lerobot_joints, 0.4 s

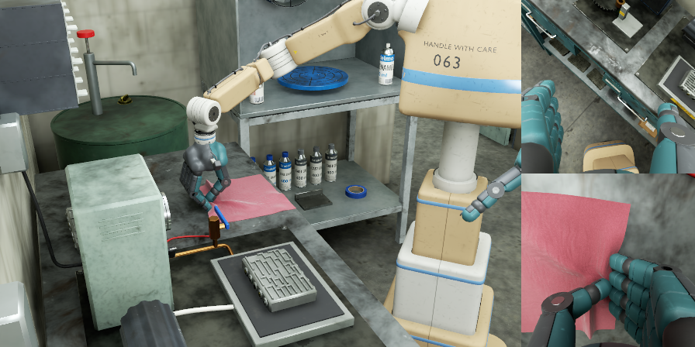R joints -6 61 78 62 -77 32, 337 -656 24, 2 -2 -100, 72 -69 3, 0, tips 0 -8 174, 43 13 181, 14 13 181, -14 12 181, -43 12 181. L joints 27 10 114 20 -103 108, 595 176 248, 53 -21 -82, -6 -98 21, 156, tips 0 97 180, 43 -93 183, 14 -93 183, -14 -93 183, -43 -93 183. Torso joints 677. Camera 1656 127 837, -82 -38 -44, -41 91 -2
{"right_j1.pos": -5.8, "right_j2.pos": 61.5, "right_j3.pos": 78.0, "right_j4.pos": 62.4, "right_j5.pos": -77.2, "right_j6.pos": 31.6, "right_grip.pos": 0, "right_thumb_x.pos": 0.0, "right_thumb_y.pos": -8.0, "right_thumb_z.pos": 174.0, "right_index_x.pos": 42.7, "right_index_y.pos": 12.5, "right_index_z.pos": 180.9, "right_middle_x.pos": 14.2, "right_middle_y.pos": 12.6, "right_middle_z.pos": 180.9, "right_ring_x.pos": -14.2, "right_ring_y.pos": 12.5, "right_ring_z.pos": 180.9, "right_little_x.pos": -42.7, "right_little_y.pos": 12.5, "right_little_z.pos": 180.9, "left_j1.pos": 26.8, "left_j2.pos": 10.5, "left_j3.pos": 113.6, "left_j4.pos": 20.1, "left_j5.pos": -103.4, "left_j6.pos": 107.7, "left_grip.pos": 100, "left_thumb_x.pos": 0.0, "left_thumb_y.pos": 96.6, "left_thumb_z.pos": 180.2, "left_index_x.pos": 42.7, "left_index_y.pos": -93.4, "left_index_z.pos": 183.4, "left_middle_x.pos": 14.2, "left_middle_y.pos": -93.4, "left_middle_z.pos": 183.4, "left_ring_x.pos": -14.2, "left_ring_y.pos": -93.4, "left_ring_z.pos": 183.4, "left_little_x.pos": -42.7, "left_little_y.pos": -93.4, "left_little_z.pos": 183.4, "t1.pos": 677.0}

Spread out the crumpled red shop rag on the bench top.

{"right_j1.pos": -6.3, "right_j2.pos": 61.2, "right_j3.pos": 78.0, "right_j4.pos": 62.7, "right_j5.pos": -77.3, "right_j6.pos": 31.6, "right_grip.pos": 0, "right_thumb_x.pos": 0.0, "right_thumb_y.pos": 4.0, "right_thumb_z.pos": 168.4, "right_index_x.pos": 42.7, "right_index_y.pos": 5.5, "right_index_z.pos": 178.8, "right_middle_x.pos": 14.2, "right_middle_y.pos": 4.1, "right_middle_z.pos": 179.0, "right_ring_x.pos": -14.2, "right_ring_y.pos": 4.5, "right_ring_z.pos": 178.9, "right_little_x.pos": -42.7, "right_little_y.pos": 4.5, "right_little_z.pos": 178.9, "left_j1.pos": 26.9, "left_j2.pos": 10.4, "left_j3.pos": 113.6, "left_j4.pos": 20.0, "left_j5.pos": -103.4, "left_j6.pos": 107.7, "left_grip.pos": 100, "left_thumb_x.pos": 0.0, "left_thumb_y.pos": 96.6, "left_thumb_z.pos": 180.2, "left_index_x.pos": 42.7, "left_index_y.pos": -93.4, "left_index_z.pos": 183.4, "left_middle_x.pos": 14.2, "left_middle_y.pos": -93.4, "left_middle_z.pos": 183.4, "left_ring_x.pos": -14.2, "left_ring_y.pos": -93.4, "left_ring_z.pos": 183.4, "left_little_x.pos": -42.7, "left_little_y.pos": -93.4, "left_little_z.pos": 183.4, "t1.pos": 676.7}
